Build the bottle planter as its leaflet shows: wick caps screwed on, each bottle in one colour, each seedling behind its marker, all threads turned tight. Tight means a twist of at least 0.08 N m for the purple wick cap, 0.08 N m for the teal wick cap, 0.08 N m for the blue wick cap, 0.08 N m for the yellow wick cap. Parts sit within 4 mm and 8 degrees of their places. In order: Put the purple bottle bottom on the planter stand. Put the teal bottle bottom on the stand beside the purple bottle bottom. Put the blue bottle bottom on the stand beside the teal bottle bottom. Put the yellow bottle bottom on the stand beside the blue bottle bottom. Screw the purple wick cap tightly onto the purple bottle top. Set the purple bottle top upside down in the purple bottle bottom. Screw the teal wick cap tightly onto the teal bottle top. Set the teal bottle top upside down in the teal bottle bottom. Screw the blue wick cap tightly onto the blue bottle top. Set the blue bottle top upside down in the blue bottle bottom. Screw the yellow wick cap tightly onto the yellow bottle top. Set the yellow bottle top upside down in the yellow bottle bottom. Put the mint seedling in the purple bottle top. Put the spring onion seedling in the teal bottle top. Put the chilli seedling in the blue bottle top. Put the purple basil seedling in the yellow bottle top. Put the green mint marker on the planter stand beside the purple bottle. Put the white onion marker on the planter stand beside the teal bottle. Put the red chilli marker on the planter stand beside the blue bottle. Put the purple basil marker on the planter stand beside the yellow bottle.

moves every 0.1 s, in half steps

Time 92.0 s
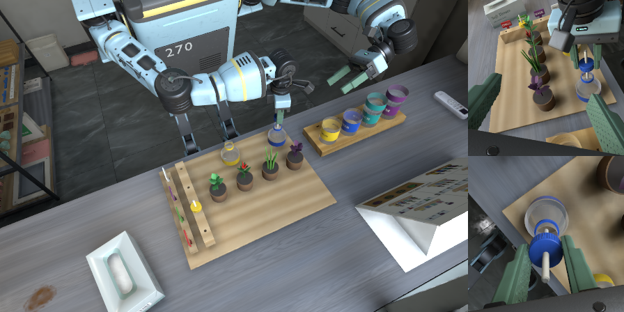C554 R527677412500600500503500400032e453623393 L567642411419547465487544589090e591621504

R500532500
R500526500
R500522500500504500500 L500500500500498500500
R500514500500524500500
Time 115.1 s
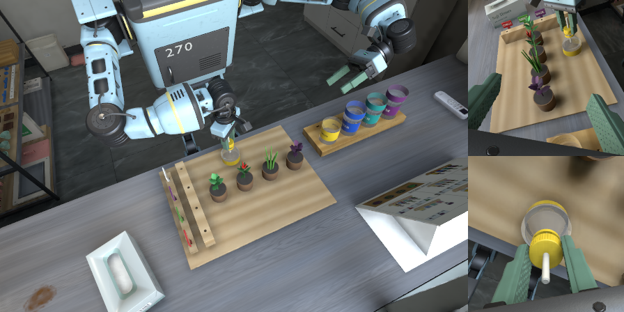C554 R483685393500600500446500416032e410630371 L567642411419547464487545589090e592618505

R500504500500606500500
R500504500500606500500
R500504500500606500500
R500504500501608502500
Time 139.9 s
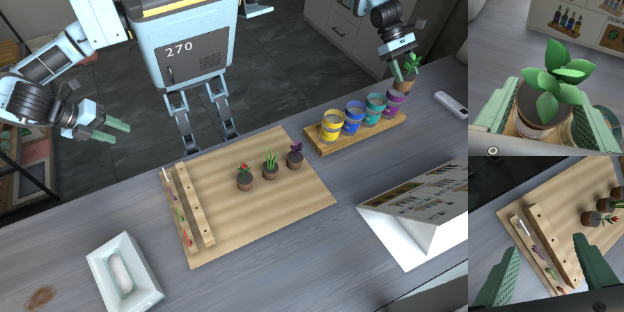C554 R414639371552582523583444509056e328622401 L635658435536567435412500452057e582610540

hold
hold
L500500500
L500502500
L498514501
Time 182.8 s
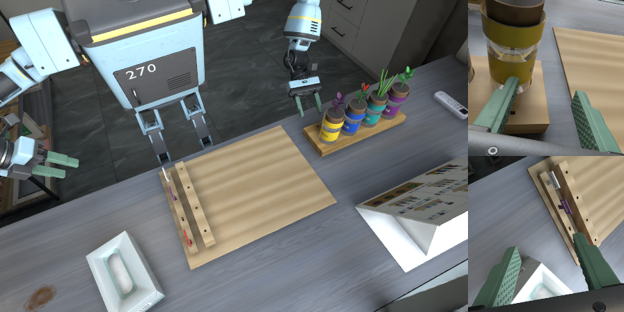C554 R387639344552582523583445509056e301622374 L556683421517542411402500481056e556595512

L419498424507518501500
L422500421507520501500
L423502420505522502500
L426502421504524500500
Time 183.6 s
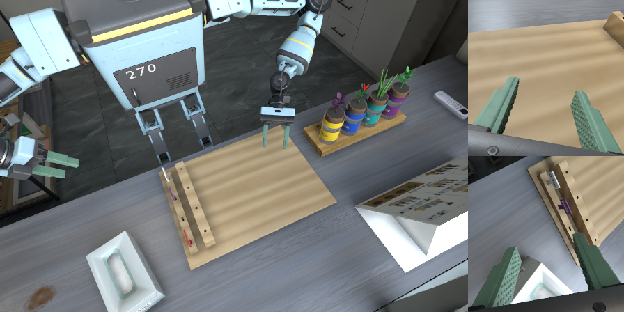C554 R387639344552582523583445509056e301622374 L521684386485548413401500517056e561620495

L414502432502532499500e507544420
L408502442502534499500
L402498449501536497500
L395498461503538496500
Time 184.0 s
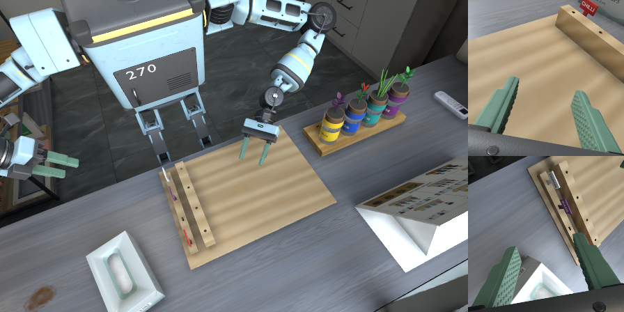C554 R387639343552582523583445509056e301622374 L499684374463549421410501543056e563627476

L392498472503542496500
L389496485504544498500
L389494498505544497500
L387494508504544496500
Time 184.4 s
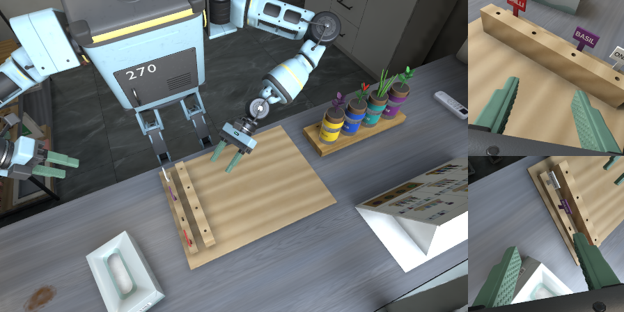C554 R387639343552582523583445509056e301622374 L475683371441552439429501570056e561623452

L390496513504542496500
L390500518504540496500
L392506517503536496500
L398516511504530498500
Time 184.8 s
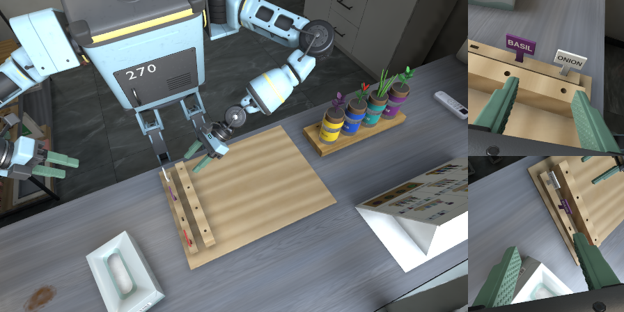C554 R387639343552582523583445509056e301622374 L450684374427555459452501588056e552616429

L408522504504522498500
L432522499502512499500
L455518496500506500500
L481510494
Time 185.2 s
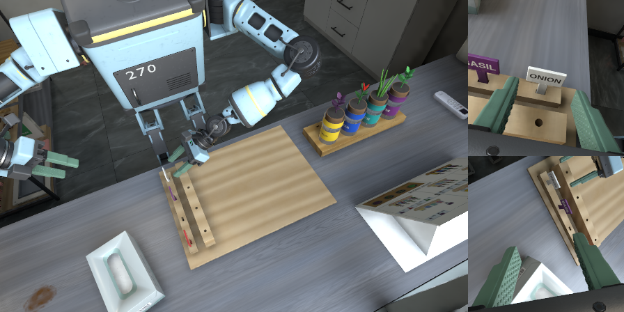C554 R387639343552582523583445509056e301622374 L437689374424556467460500592056e542619416

hold
L500500500
hold
L498500501
L491506496
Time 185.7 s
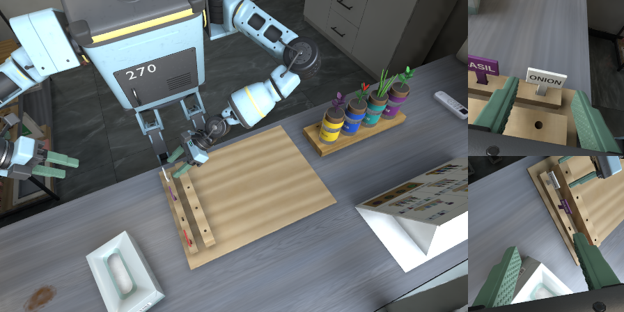C554 R387639343552582523583444509056e301622374 L437689374424556466460500591056e541619416

L479514490
L471518488
L469520487500500500496
L474520489
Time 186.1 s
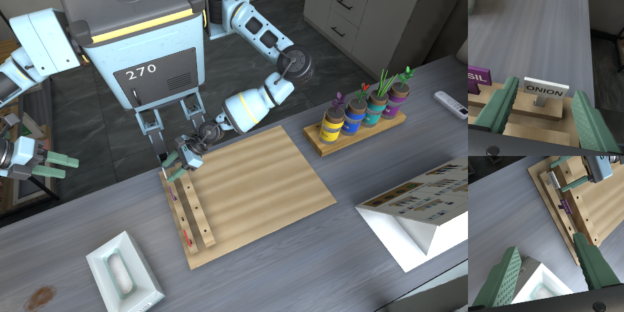C554 R387639343552582523583445509056e301622374 L432692372424556467460500592056e536624412

L479516490500500500496
L488508495
L497502499500500500496
hold
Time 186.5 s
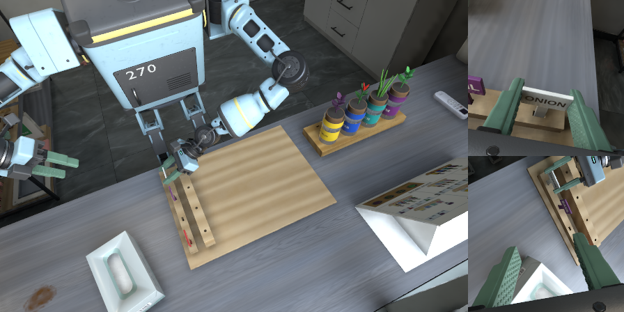C554 R387639343552582523583445509056e301622374 L428695370424556467460500592046e533626411

L500500500500500500496
L500500500
hold
L500496500
L503480501
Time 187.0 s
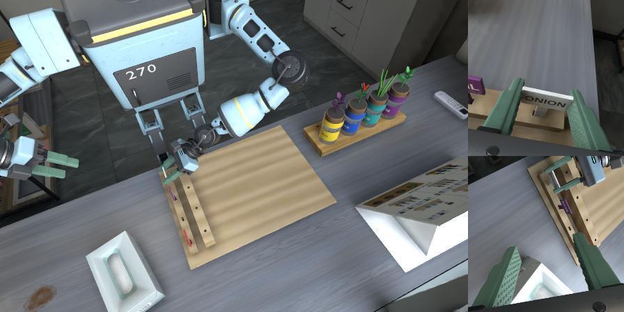C554 R387639343552582523583444509056e301622374 L428695370424556467460500592046e533626411

L506458499
L515432499e521440503
L530416498500498500500e530424511
L558424495499494503500e545426531
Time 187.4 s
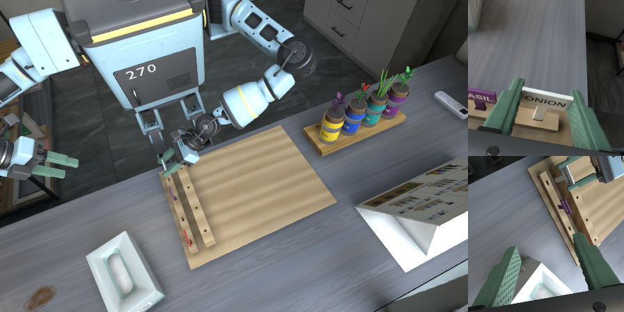C554 R387639343552582523583444509056e301622374 L432681370424556466459500591046e538614412

L583448491497490504500
L601480487497484504500
L606504484497480504500
L609520481497472504500
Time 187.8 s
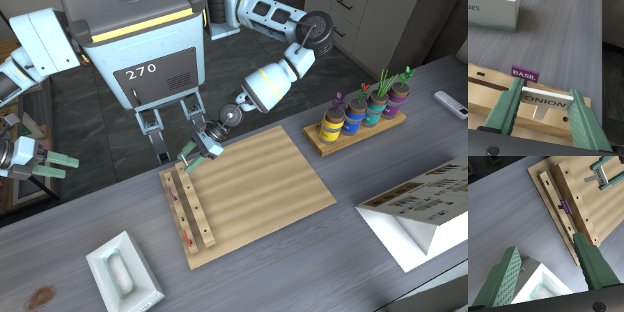C554 R387639343552582523583444509056e301622374 L450674367427554458450501587046e550607425

L611526480497466504500
L611526484497462504500
L612526490496458504500
L613526501496456504500
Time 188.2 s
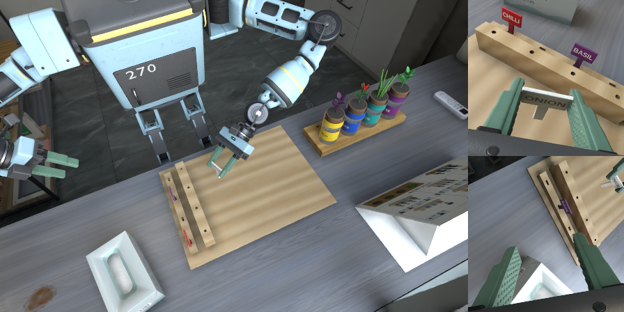C554 R387639343552582523583444509056e301622374 L474680364439551439430500571046e560619447

L613522515496456502500
L610514532498456501500
L606510545498458501500
L599506558498462501500
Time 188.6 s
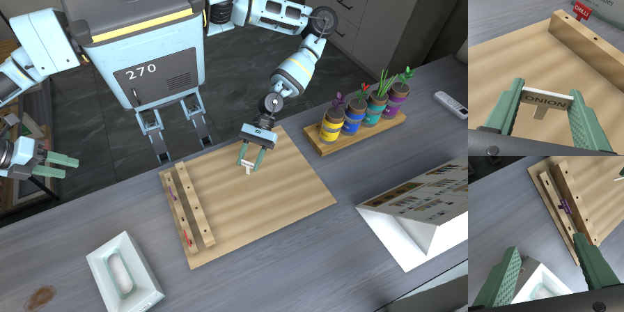C554 R387639343553582523583444509056e301622374 L502684370465548420409500541046e563627472

L593504565498464501500
L587500570498468501500
L583500575501470502500
L581500580501472502500
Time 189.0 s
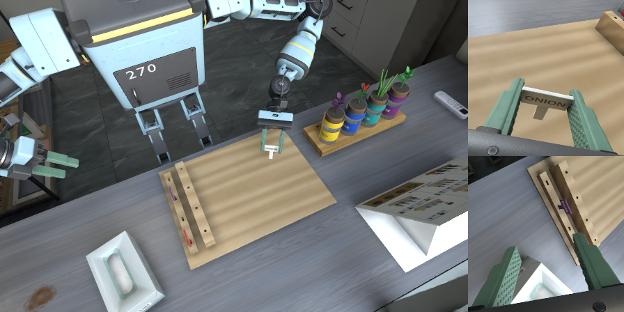C554 R387639343553582523583444509056e301622374 L522684386486548413401500516046e561622494

L579498581500474500500
L576496583500474500500
L575496581498474501500
L574498584497476499500
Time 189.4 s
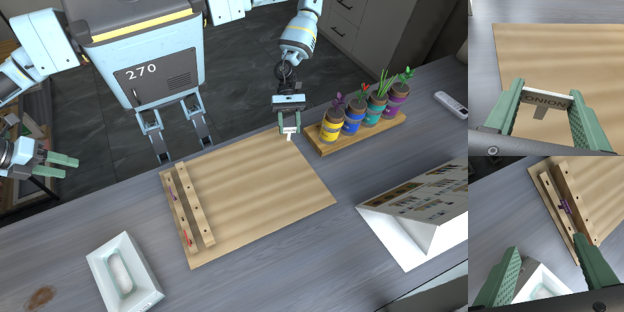C554 R387639344552582523583444509056e301622374 L537683402501548412400500499046e560605505

L577498585497476499500
L579500581496478500500
L585500574496480500500
L593498565497482499500
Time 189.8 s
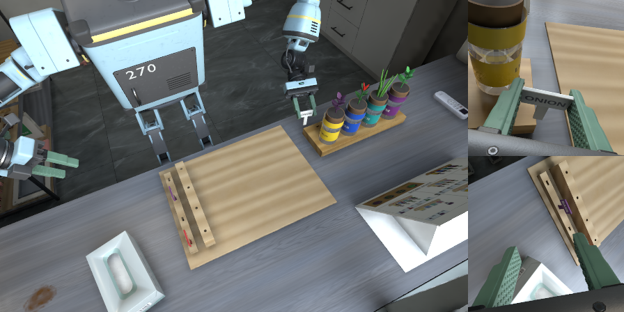C554 R387639344552582523583444509056e301622374 L556683422518545412402500480046e557593510

L598494556498484501500
L600492548501486502500
L604490541503486501500e491482509
L607490538504486500500e493490508
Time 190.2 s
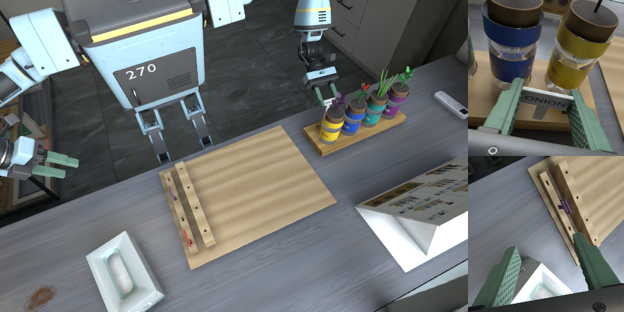C554 R387639343552582523583444509056e301621374 L579681433527545415405500470046e554587512

L605494534505488502500
L604502528504488503500
L598508520503488501500
L573514508503492501500
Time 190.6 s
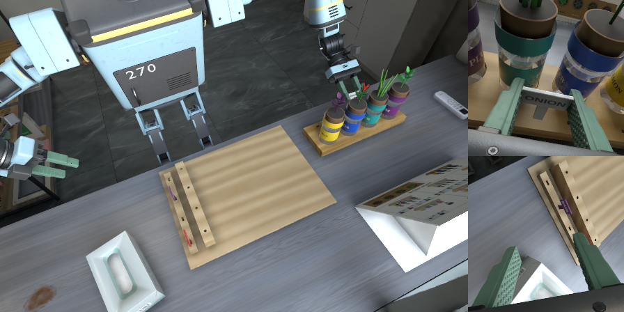C554 R387639343552582523583444509056e301622374 L601681439533548419408499462046e555588511

L547516501503496501500
L521512498
L506504499
hold
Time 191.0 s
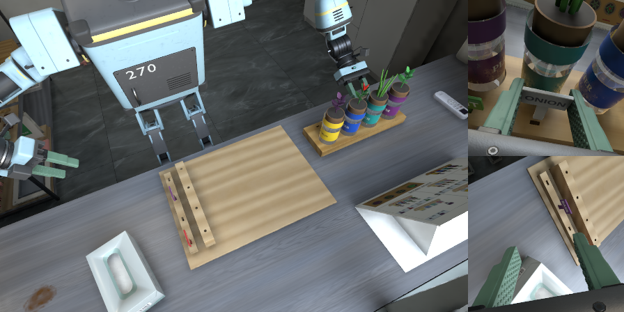C554 R387639343552582523583445509056e301622374 L608683439534549420408500460046e557591510

hold
L500506500503500501504
L501510502505500502500
L502510504506498504500
L502510504504498504500
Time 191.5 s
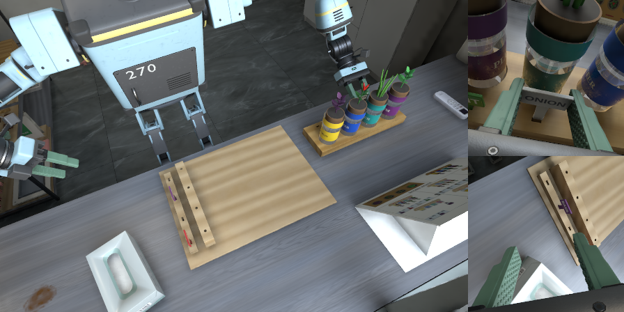C554 R387639343552582523583445509056e301622374 L608685440534552422408499460045e557592509

L502510499
L502512495
L502512495
L500510496
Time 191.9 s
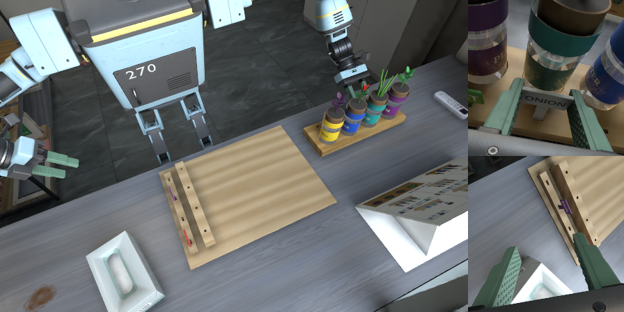C554 R387639343552582523583444509056e301622374 L608687439534553422409499460045e557594509

L499510498
L499510503
hold
hold
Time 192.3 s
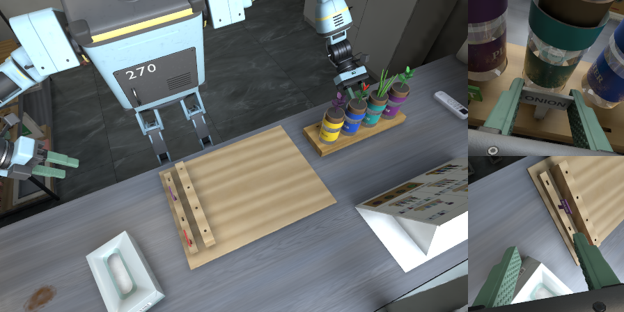C554 R387639343552582523583444509056e301622374 L608689439534553422409499460045e558595508

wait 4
L501500502
hold
hold
L501510502502500499500
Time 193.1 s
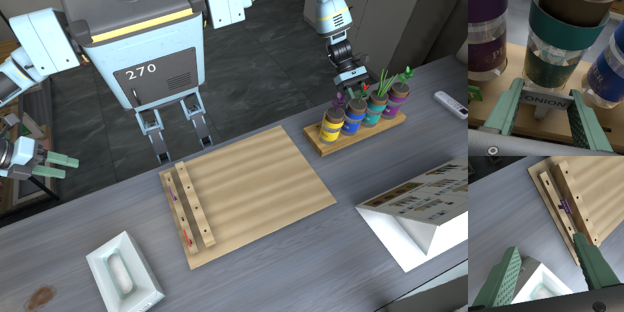C554 R387639343552582523583444509056e301622374 L608689439534553422409499460045e558595508

L501520502
L501524502
L501520502500500500511
hold
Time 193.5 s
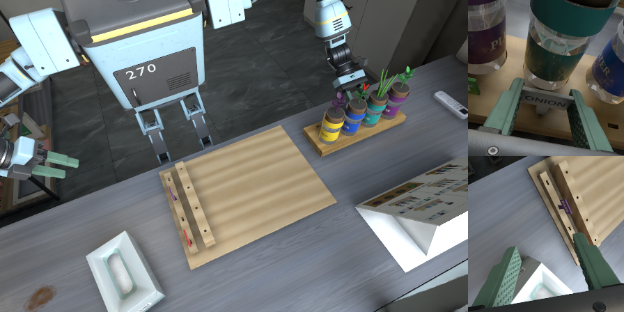C554 R387639343552582523583444509056e301622374 L608693439534553422409499460047e558599508

L501504502
hold
hold
hold
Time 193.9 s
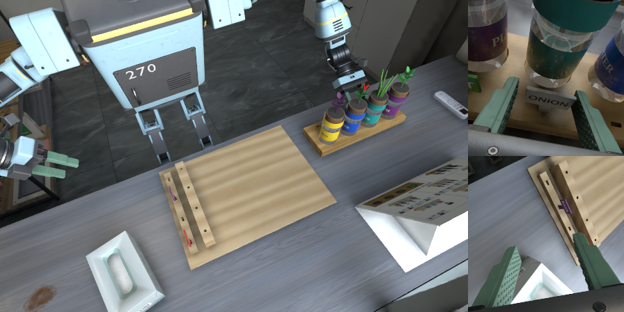C554 R387639343552582523583444509056e301622374 L608694440534553422409499460056e558599508

hold
hold
hold
L494490514
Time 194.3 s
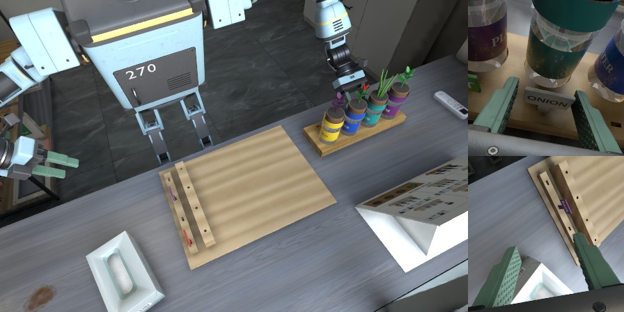C554 R387639343552582523583444509056e301622374 L608694440534553422409499460056e558599508

L484478531
L466466544500502500500
L447460542497504499500
L427468510495508498500
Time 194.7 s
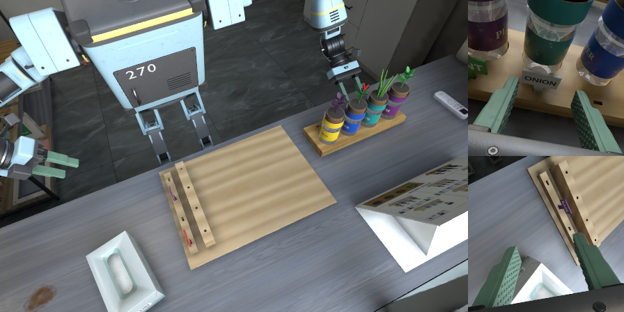C554 R387639343552582523583445509056e301622374 L603688447533553422408499460056e556589510

L409480475495510498500
L404490452492512497500e493496513
L408494446492512497500
L406496442495512498500
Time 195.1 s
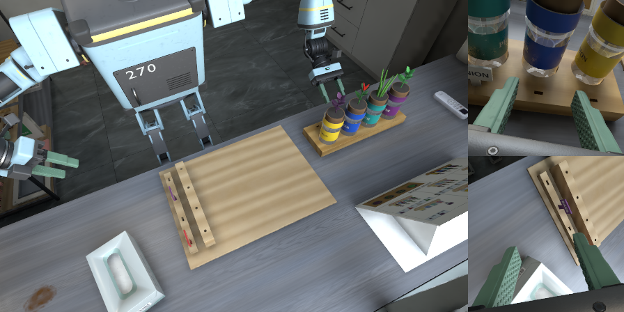C554 R387639343552582523583444509056e301621374 L581684439528548417405499468056e554587512

L408496442495512498500
L410496438495514498500
L412496437497514499500
L414496432500516500500
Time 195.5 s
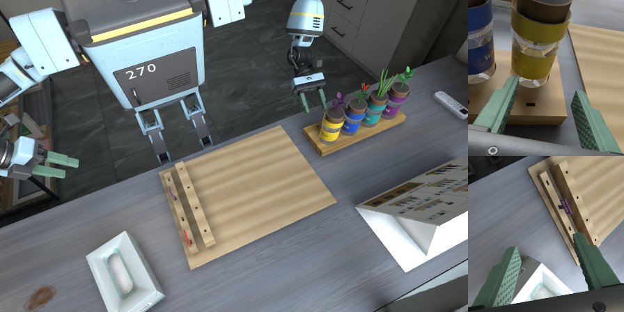C554 R387639343552582523583445509056e301622374 L561683426520545413403500477056e556591511

L418496427503518501500
L425498424504520500500
L425500419503522501500
L427502418502524499500
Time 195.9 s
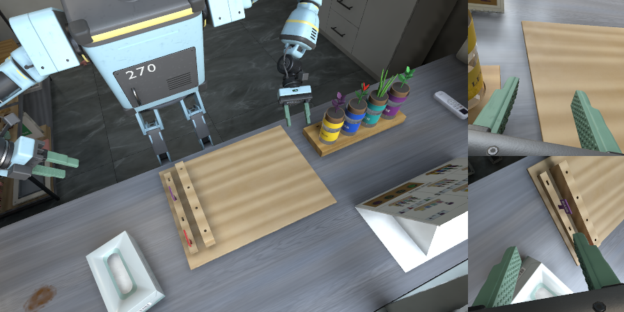C554 R387639343552582523583445509056e301621374 L544683409507547412400500491056e559601507

L427504418502524499500
L429502417500524500500
L429502417500526500500
L430502419502526499500
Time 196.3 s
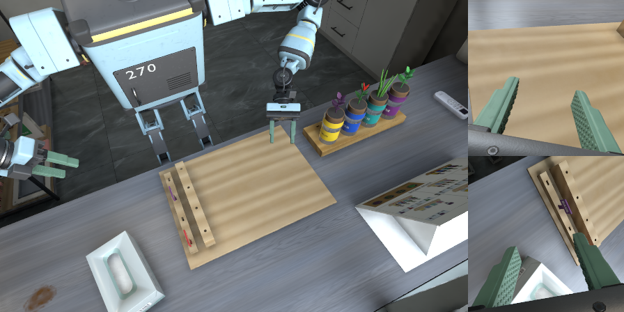C554 R387639344552582523583445509056e301621374 L528684391491548413401500510056e561619498

L430502419502526499500
L429502417500528500500
L430500419502530499500
L430500419501532497500
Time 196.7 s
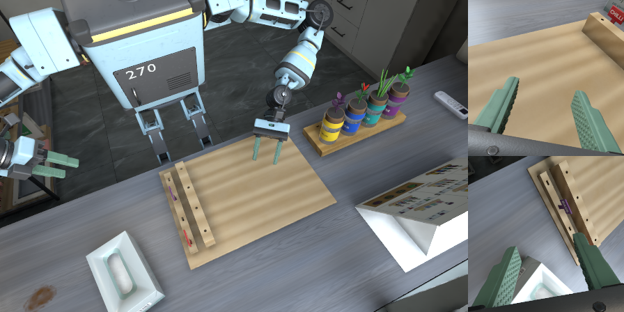C554 R387639344552582523583445509056e301622374 L512684372473548417405500531056e562629480

L432498418501534497500
L432498418504536498500
L432494418504536498500
L432492420503536496500
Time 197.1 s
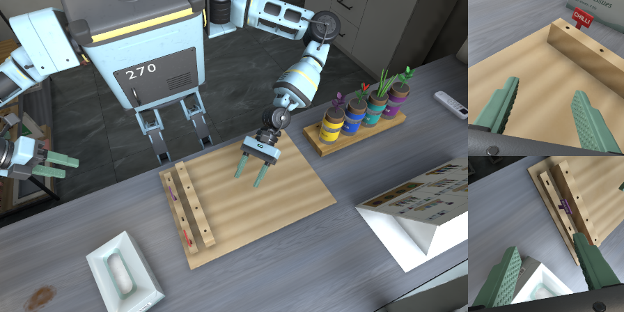C554 R387639343552582523583445509056e301622374 L496684354452550428417500555056e561622451

L434492419503540496500
L438494422504540496500
L434494423504540496500
L431500425504538496500
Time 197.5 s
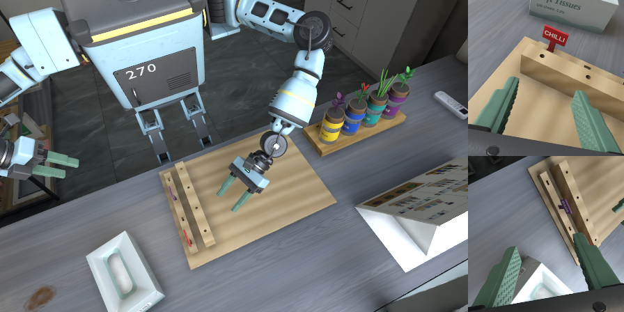C554 R387639343552582523583445509056e301622374 L482683336434553447438501578056e545604418

L428506429504536496500e398502406
L425514437503530496500e410538429
L431524448503522496500e423556449
L445524463502514499500e442552469
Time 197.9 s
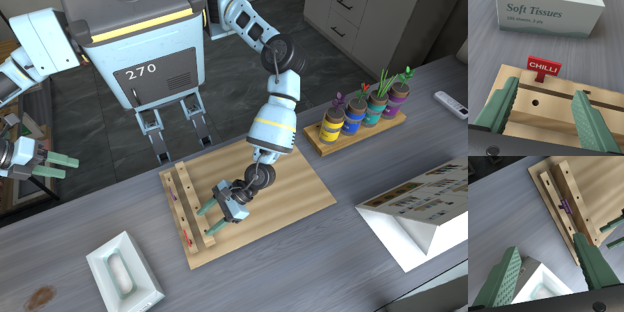C554 R387639343552582523583445509056e301622374 L468685323425555463456500590056e524610402

L464518478e465538484
L484510490
hold
hold
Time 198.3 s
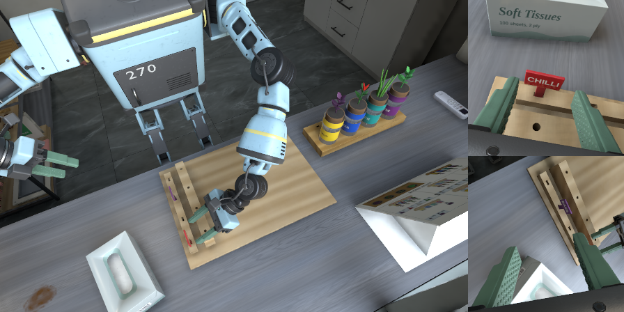C554 R387639343552582523583445509056e301622374 L461688319424556467460500592056e520615400

L502500499
L499502498
L491508496
L482516491
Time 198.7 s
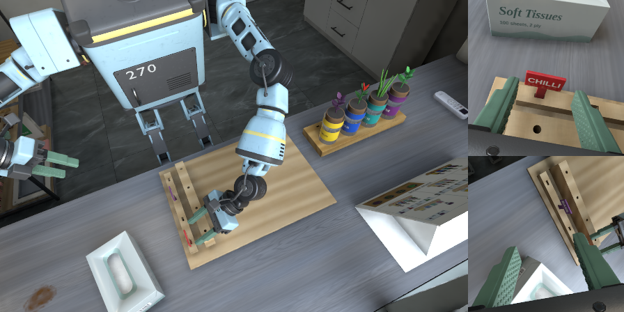C554 R387639344552582523583445509056e301622374 L460689319424556467460500591056e519616399

L475522486
L470524486499500498496
L472520489
L479514490500500500496
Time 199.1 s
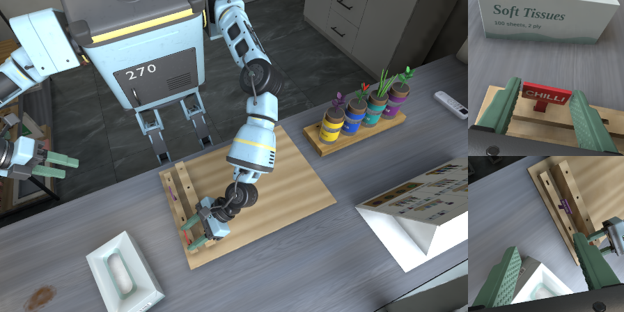C554 R387639343552582523583445509056e301622374 L454694316424556467460500592048e512621397

L488508495
L496502497500500500496
L500500500
L501502502500500500496
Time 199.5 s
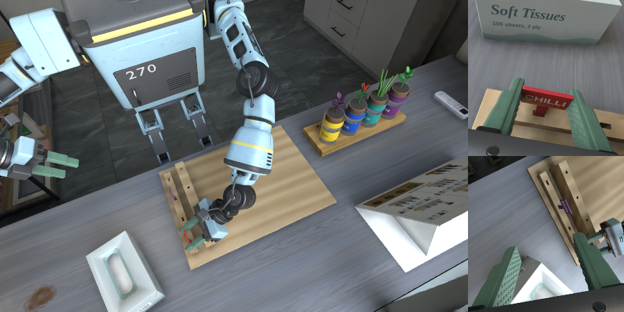C554 R387639343552582523583444509056e301622374 L453695315424556467460500592046e510623397

hold
L500500500
hold
hold
L500502500
L501502497
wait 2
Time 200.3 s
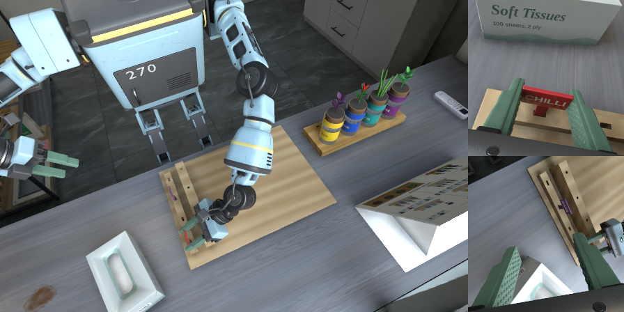C554 R387639344552582523583444509056e301622374 L453695315424556467460500592046e509623397

hold
L503482501
L504460503
L511430508
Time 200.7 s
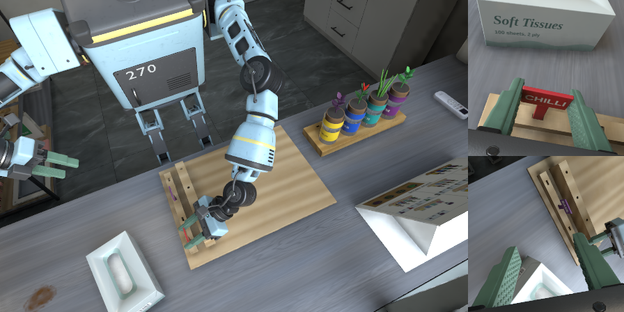C554 R387639343552582523583444509056e301622374 L453690315424556467460500591046e512619397

L520418517500498500500
L540422534499494503500e571424529
L557446550497490504500e583440545
L571478560497486504500
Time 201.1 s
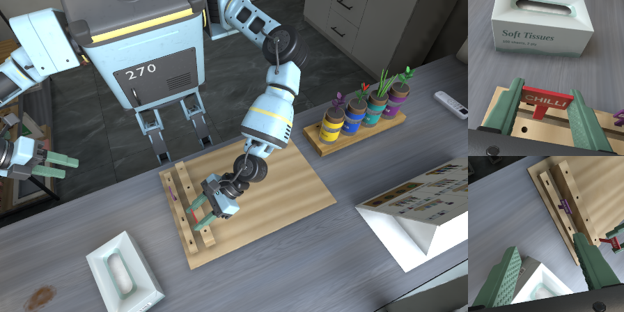C554 R387639343552582523583444509056e301622374 L464674324426554461454501589046e527603403

L576504567498480505500
L575520568498472505500
L572526567497466504500
L574526570497462504500
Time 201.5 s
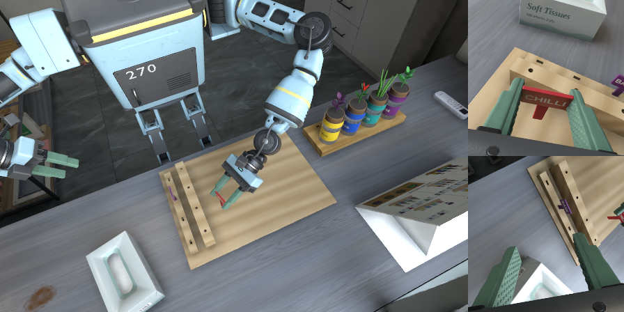C554 R387639343553582523583444509056e301622374 L480679339435551444434501576046e548606422

L572524571496462504500
L573524573497460504500
L574520575497460504500
L572512576496462502500
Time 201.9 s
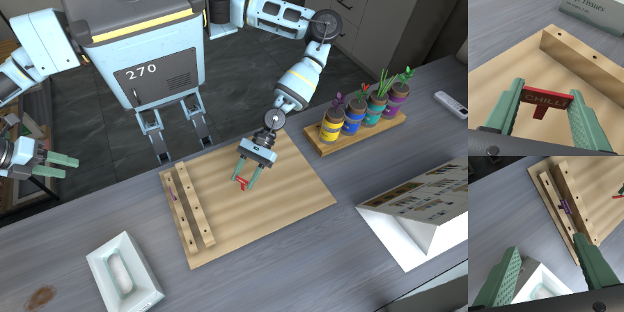C554 R387639343553582523583444509056e301622374 L494683353452549427417500556046e561619448

L574510579498464501500
L572508580499466503500
L572506580499468503500
L572502580500470500500
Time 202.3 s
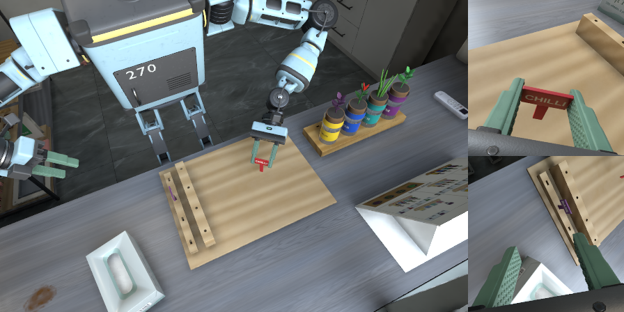C554 R387639343553582523583444509056e301622374 L513684374474548416404500529046e563625475

L573500582500472500500
L573500582500472500500
L572500580500474500500
L570498581500476500500
